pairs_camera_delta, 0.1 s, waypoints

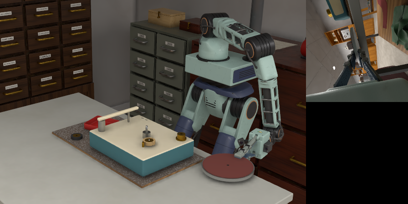R 306 197 1762, -60 27 -76, -2 94 35, 12. Base. Camera 828, 2 -93 -36

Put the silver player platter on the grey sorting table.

position x=+0 y=+3 z=+1 rotation rx=-0.8 ry=+0.2 rz=+0.7 grip=-12 | base forward=+0 left=+0 turn_left=+0.0
